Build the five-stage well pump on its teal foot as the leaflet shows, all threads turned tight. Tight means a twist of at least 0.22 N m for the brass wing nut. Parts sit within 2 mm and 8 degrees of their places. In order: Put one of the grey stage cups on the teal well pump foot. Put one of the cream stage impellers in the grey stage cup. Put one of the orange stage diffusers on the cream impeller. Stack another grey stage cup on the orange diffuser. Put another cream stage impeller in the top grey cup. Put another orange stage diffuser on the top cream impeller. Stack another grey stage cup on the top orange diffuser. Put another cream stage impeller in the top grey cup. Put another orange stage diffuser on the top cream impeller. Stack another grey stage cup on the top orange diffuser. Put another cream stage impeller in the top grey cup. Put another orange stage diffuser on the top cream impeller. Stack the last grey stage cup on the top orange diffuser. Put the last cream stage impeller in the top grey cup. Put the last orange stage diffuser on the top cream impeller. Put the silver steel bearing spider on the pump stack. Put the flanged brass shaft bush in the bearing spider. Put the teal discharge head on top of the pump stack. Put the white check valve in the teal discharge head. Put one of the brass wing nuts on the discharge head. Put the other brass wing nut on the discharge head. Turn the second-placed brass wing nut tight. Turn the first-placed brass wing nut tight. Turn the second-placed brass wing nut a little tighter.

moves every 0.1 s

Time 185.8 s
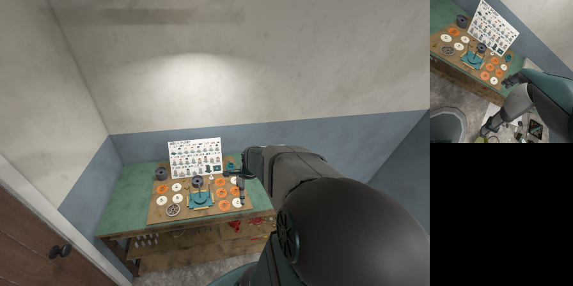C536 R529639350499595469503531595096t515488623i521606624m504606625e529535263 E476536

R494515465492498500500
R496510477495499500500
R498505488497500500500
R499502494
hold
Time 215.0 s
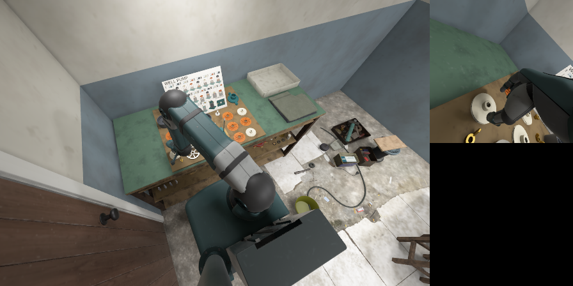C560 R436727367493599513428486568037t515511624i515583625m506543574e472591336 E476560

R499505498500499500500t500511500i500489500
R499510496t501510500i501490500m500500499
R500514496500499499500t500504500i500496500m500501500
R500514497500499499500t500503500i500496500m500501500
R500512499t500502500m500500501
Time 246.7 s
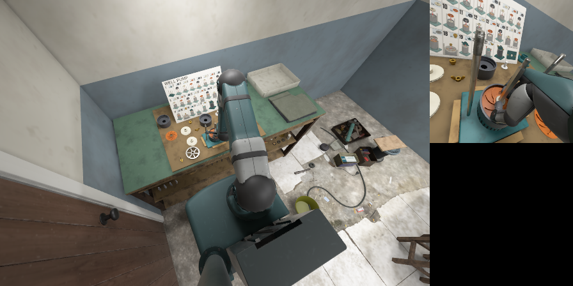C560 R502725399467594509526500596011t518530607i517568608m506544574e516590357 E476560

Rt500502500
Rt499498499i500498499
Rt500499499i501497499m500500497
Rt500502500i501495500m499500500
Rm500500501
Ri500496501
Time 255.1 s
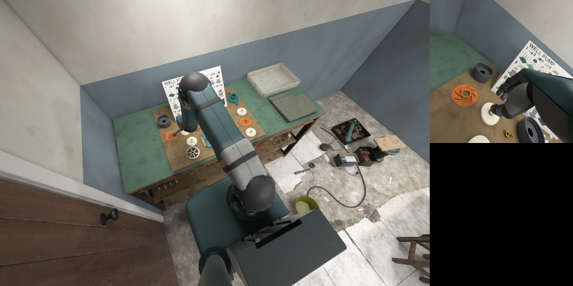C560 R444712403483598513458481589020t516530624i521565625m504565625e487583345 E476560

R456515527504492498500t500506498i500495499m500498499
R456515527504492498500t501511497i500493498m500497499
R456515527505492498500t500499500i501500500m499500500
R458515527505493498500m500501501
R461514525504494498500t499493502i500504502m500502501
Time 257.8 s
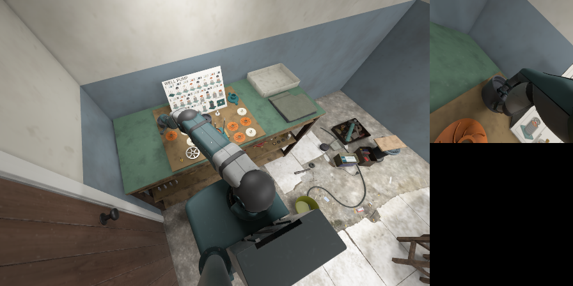C560 R414730422485597519442476577010t515534624i521559626m504559625e478622343 E476560

Rt500505500i500493499m500495500
Rt500499500i500492499m500495500
Rt500499500i500499500m500495500
Rm500495500
Rt500508498i500495498m500499499
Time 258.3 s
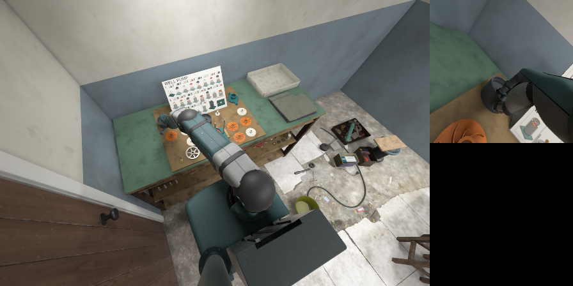C560 R414729422485597520442475577006t515533625i521555626m504554626e478621344 E476560

Rt501517495i499490496m500498498
Rt502524491i499485494m500496496
Rt503523491i499485494m500494497
hold
Rt502521492
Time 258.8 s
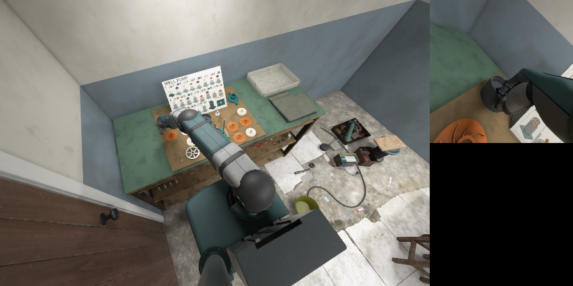C560 R414730422485597519442476578003t515537624i523554626m504555625e478621343 E476560

hold
hold
hold
R500493499
R503484498
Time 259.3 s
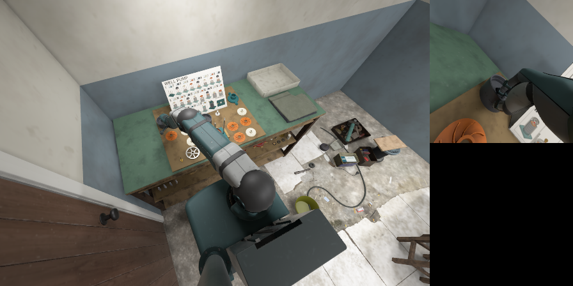C560 R415728421485597519442476578003t515536625i523553626m504555625e478620343 E476560

R514472496500501500500
R528467491500503500500
R538465488500504500500
R544467486500504500500
R546469486500505499500t504522491i496485493
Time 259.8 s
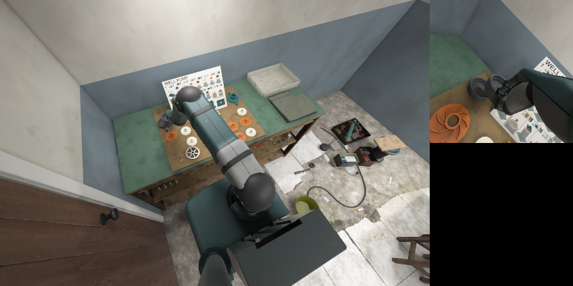C560 R431712416486597521446475580003t515536625i523553626m504555625e482596345 E476560

R547469486499505499500
R547469486499506500500
R547469485500506500500
R547469485500506500500
R547469486500506499500
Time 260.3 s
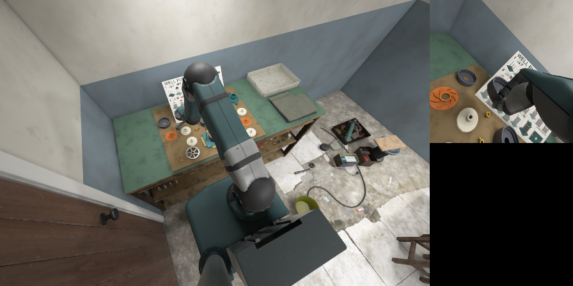C560 R454696408488597522455475586001t515537624i517554625m504554625e492574343 E476560

R548471485499507499500
R549474484499507500500t503520492
R551477483500508500500
R552481482500508500500
R552485480500509499500
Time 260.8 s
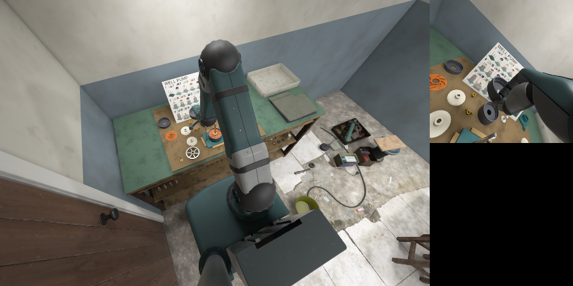C560 R479684399491597523466475591001t515537624i517554625m504554625e505557338 E476560

R552489478499509499500t502520492
R552493478500510500500
R549497479500510500500
R536500484500507499500
R523501491500504499500
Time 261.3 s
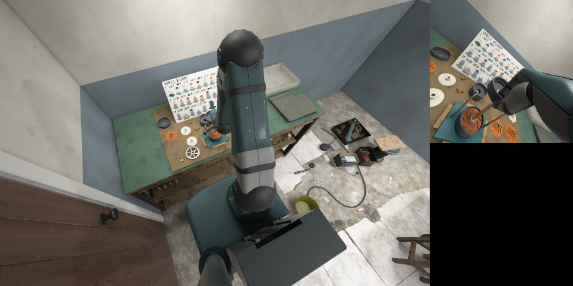C560 R501682389495597524480475595001t515537624i517553625m504554625e516551335 E476560

R512501496
R507500498499502500500t501520492
R504500499
hold
R501500499
R501500500
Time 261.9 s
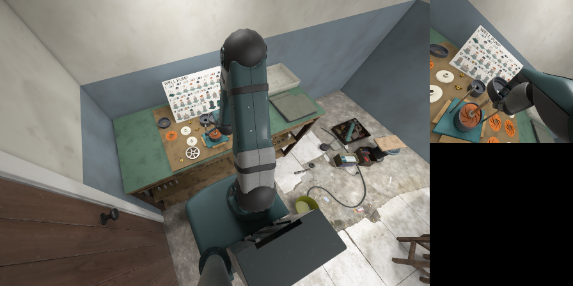C560 R504682388495597523482476595001t514537624i517553625m504554625e518551335 E476560

hold
hold
hold
R499505500501500500500
R499510499
R499514500501499500500t500520493i503483493
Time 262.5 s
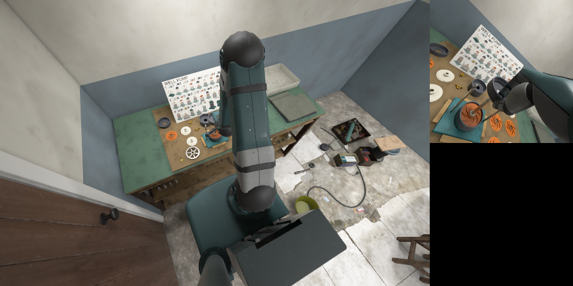C560 R504685388495597524482475595001t514537624i517553625m504554625e517553337 E476560

R499515500501499500500
R498515500502500500500t500520492i500485493
R498517499t503523491i494495497
R499523499501500500500t505521493i495499499
R500530500t506518494m500494497
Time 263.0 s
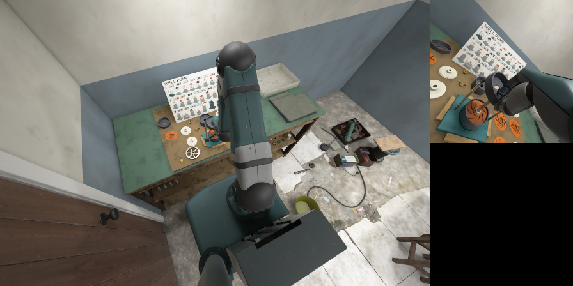C560 R503694388495596526481473594003t510535625i521551624m504555625e515561344 E476560

R501535501t508520493i499494498
R501535501i499489496
R500533500i498484494
R500532499t504518493i498484493m501494497
R500531499
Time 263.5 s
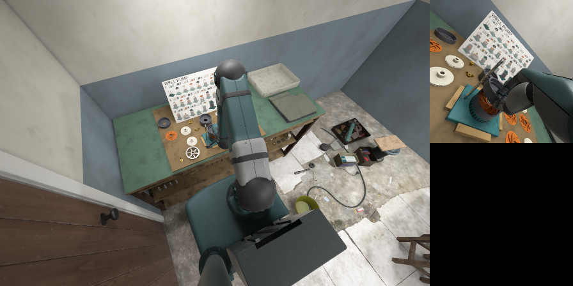C560 R503710388495596526481473594000t513538624i522553626m504554625e514579354 E476560

R500527500t505519493
R500519500i498486494
R500512499
R499507500
R499507500
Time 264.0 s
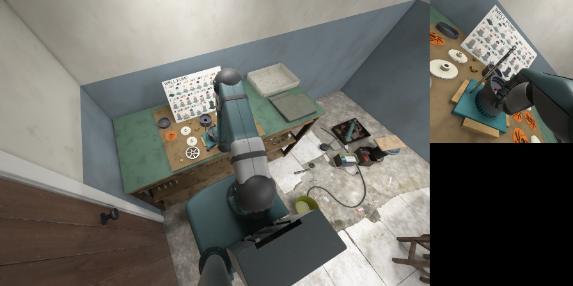C560 R503719389495596527481473594000t513538624i521551625m504553624e513588357 E476560

R499506501499500500500t505516494i499490496m500496498
Rt503511496i499493497m500498499
Rt503507498i500496499m500499500
R499505501
R499505501t503509498i500494498
Rt503510497i499492497
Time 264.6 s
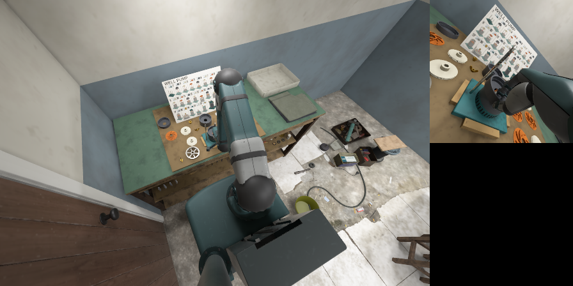C560 R503719389495596527481473594002t513537624i522553626m504553624e513588357 E476560

hold
Rt503512496i499491496m500499499
hold
R499502500t503514495i499489495m500498499
R500500500
R500499499t503515495i499488495m500497499
R500497499t503516495i499487495m500496499
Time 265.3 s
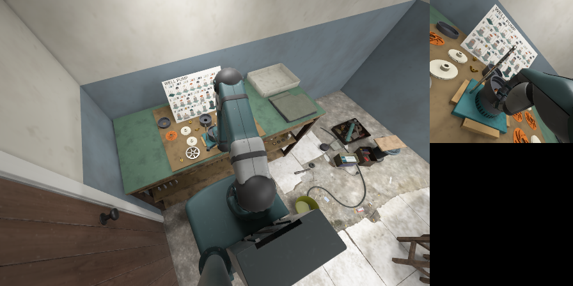C560 R503719388495596526481473595001t514538624i521553625m504554625e513588356 E476560

Rt503517494m500496498
R500498500
R500499500t503518493m500495497
Rt503519492i499488494
hold
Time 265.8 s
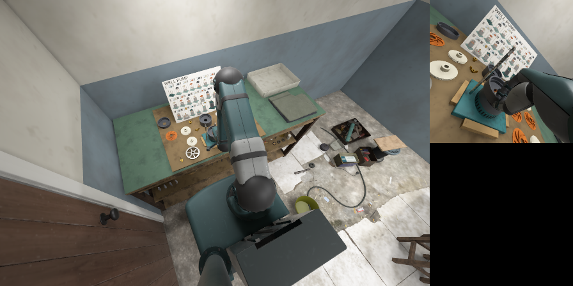C560 R503718388495596526481473595000t514538624i522551625m504554625e513587356 E476560

hold
hold
R500499500499500500500t502515495i498491496m500496498
R500499500498500499500t501505499i499497499m500499500
R500499500498500499500t500499500i500501500m500501500
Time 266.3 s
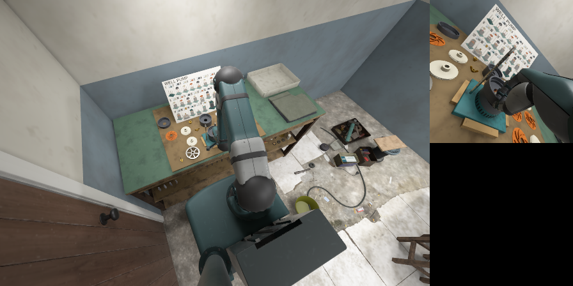C560 R503718388495597524481475595001t514537624i521552625m504554625e513586356 E476560

Rt500497500i501503500m500503500
R500500500t500495500i501505500m500506500
R500501500500500500500t501492500i500512500m500509500
R499502500t501494500m500511501
R498503501t501497500i499507500m500511501
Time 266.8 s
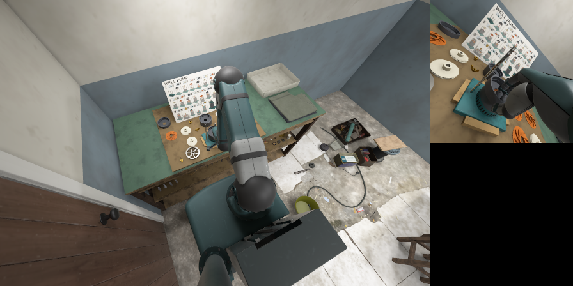C560 R503718388495597524481476595018t514529624i522563625m504560624e513586356 E476560

R497504502500499500500m500510501
R496505502m501509501
R496505503m501508501
hold
Rm501506501
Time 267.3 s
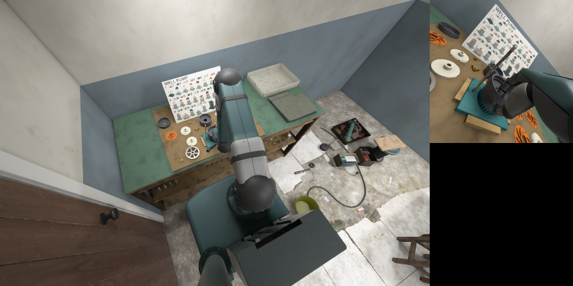C560 R503719387494597525482474595021t515529624i521564625m504565624e513588357 E476560

Rm502506502
hold
Rm502505502
Rt500505500i500496500m501497500
Rm500494499
Rm500494499
Rt500504500i500496500m500495500
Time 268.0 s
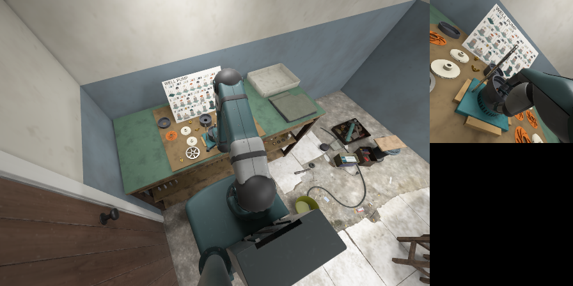C560 R503720388495597525481474595011t515534624i521561625m504559625e513588357 E476560

Rt500504500i500496500m500496500
Rt500504500i500496500m500496500
Rt500504500i500496500m500501500
Rt501504499i500498500m500499500
Rt502512496i499494498m501497499
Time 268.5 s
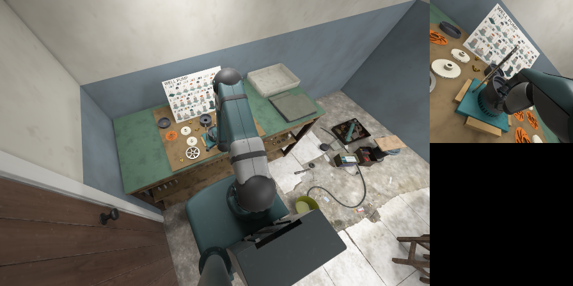C560 R502720388495597524481475595005t515537625i522557626m504556625e513588356 E476560

Rt502518492i499489495m501494497
Rt502520492i499488495m501493497
Rt502520492i499487494m500492496
Ri499487495
hold
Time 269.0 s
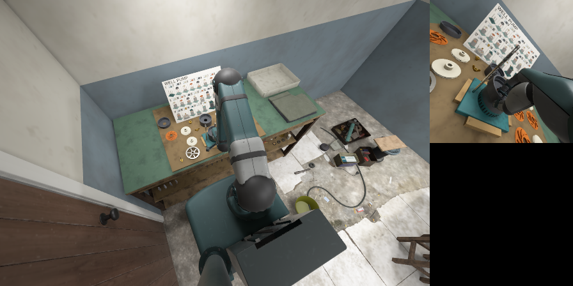C560 R502720388495597524480476595002t515538624i521556625m504555625e513588356 E476560

hold
R500499500501498498500
R501499499502497496500
R502498499503496495500
R502498500503496496500
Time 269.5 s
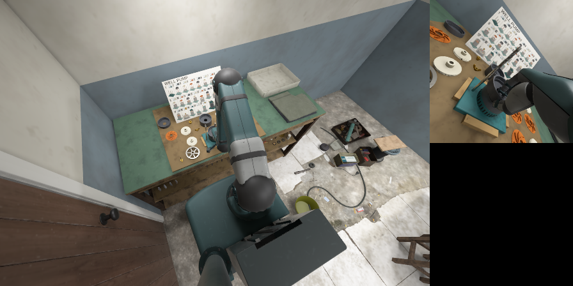C560 R503719388499596527475474593003t515538624i521556625m504555625e513588356 E476560

R503499501502498497500
R503500501501500499500
R503500501
hold
R501499500
hold
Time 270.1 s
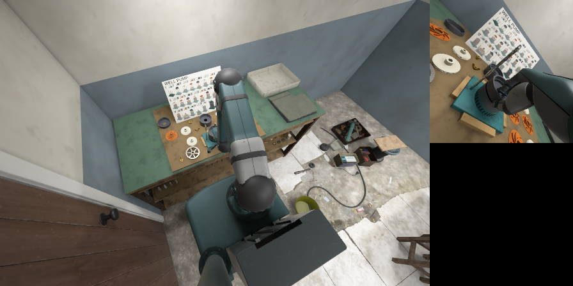C560 R504719388501596528474473593003t515538624i521556625m504555625e513588356 E476560

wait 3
R500501501t501519493
R500501502
R500502502
R500502501
R500503500
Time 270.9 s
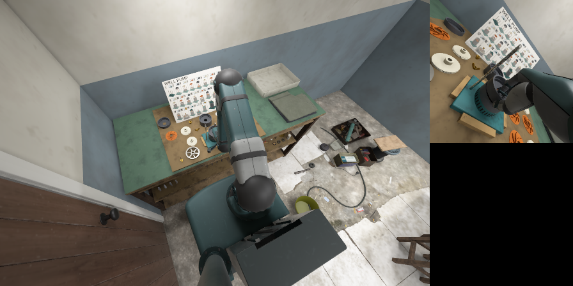C560 R504720389501596528474473593003t515538624i521556625m504555625e513589357 E476560

R500503500
hold
R500501500
hold
hold
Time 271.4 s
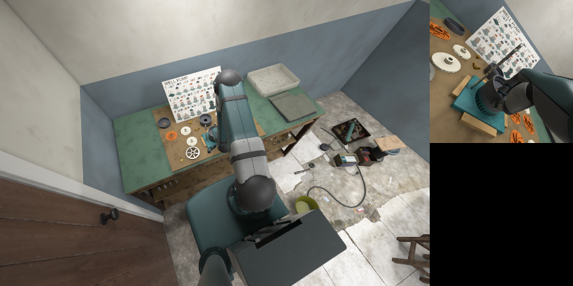C560 R504721389500596528474473593003t515538624i521556625m504555625e513590357 E476560

Rt500510497i500494498m500496499
Rt500499500i500499500m500499500
Rt500498500i500502500m500502500
Rt500496500i500504500m500504500
Rt500497500m500505500
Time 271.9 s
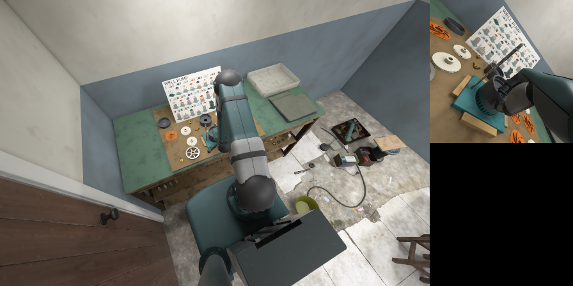C560 R504721388500596528474473593008t515535624i521559625m504557625e513590357 E476560

Ri500503500m500504500
Ri500501500m500504500
Rm500504500
hold
Rm500505501
Rm500505501
R499499502
R499495502m500505501
R499489502m500506501
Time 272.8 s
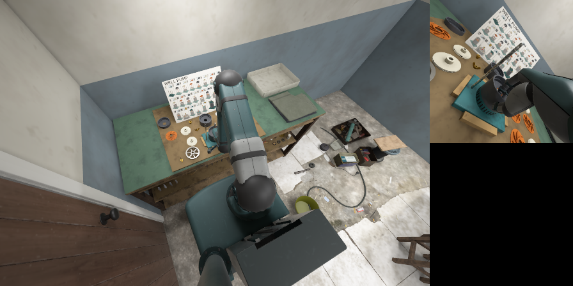C560 R504721388500596528474473593012t515533624i521561625m504559624e513589357 E476560

R499479502
R499468502
R499459502
R499452502
R499456501t500499500
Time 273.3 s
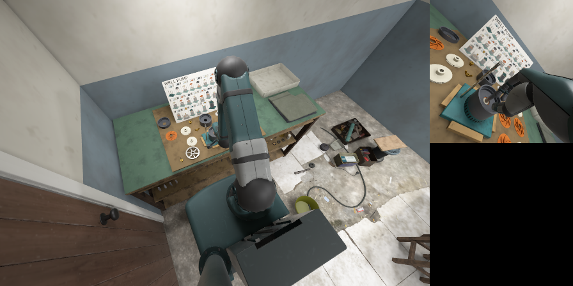C560 R504704388500596528474473593014t515533624i521561625m503564625e515573351 E476560

R499469500m500499500
R500483500m500497500
R500491501i500501500
R500495501
R500497500
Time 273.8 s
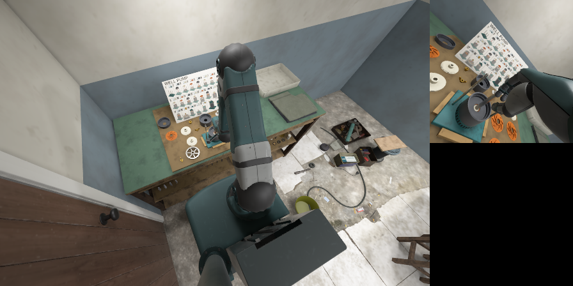C560 R504694389501596528474473593014t515532624i521561625m504562625e516563345 E476560

hold
hold
hold
Rt500498501i499502501
Rt500489502i499513503m501493494
Rt500474502i497528502m502482476
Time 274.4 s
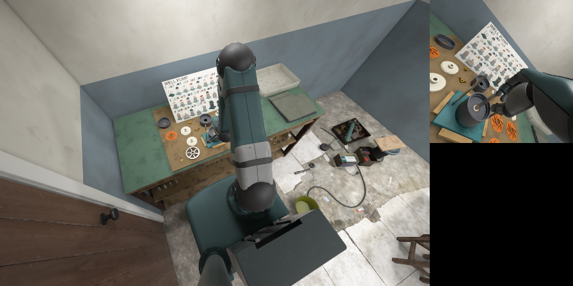C560 R504694389501596528474473593021t515527626i521569628m504558622e516563345 E476560

Rt500463499i495537498m502482460
Rt501465497i495531496m502490462
Rm501499474
Rm500501487
hold
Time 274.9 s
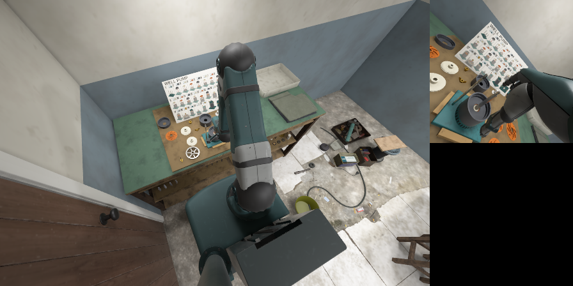C560 R504694389501596528474473593071t515488623i515605624m506544576e516563345 E476560

Ri500501500m500500497
hold
hold
B497500500
B491500500
B488500500
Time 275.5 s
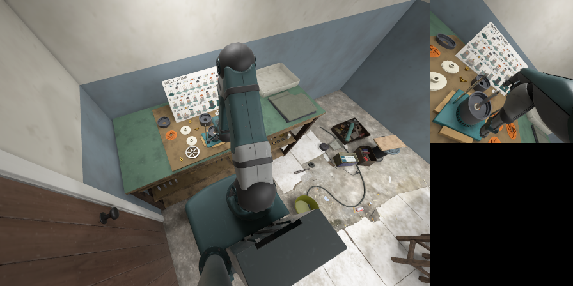C560 R504694388501596528474473593071t516488623i515604624m506544574e516563345 E476560

hold
hold
hold
hold
hold
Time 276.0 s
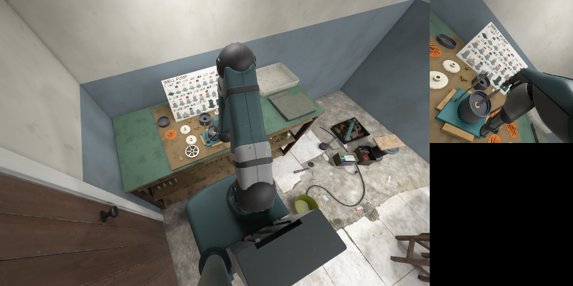C560 R504694388501596528474473593071t516488623i515604624m506544574e516563345 E476560

hold
hold
hold
hold
hold
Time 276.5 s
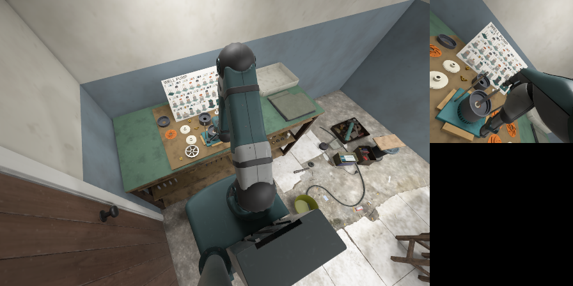C560 R504694389501596528474473593071t516488623i515604624m506544574e516563345 E476560

hold
hold
hold
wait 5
R500499500e501499497
Re501499495
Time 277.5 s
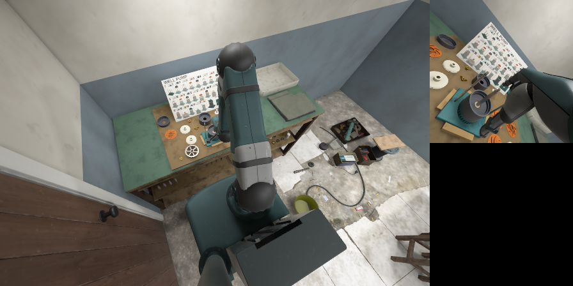C560 R504693389501596528474473593071t516488623i515604624m506544574e516562345 E476560

Re501500493
Re502500492
Re502500490
Re502500488
Re503501486
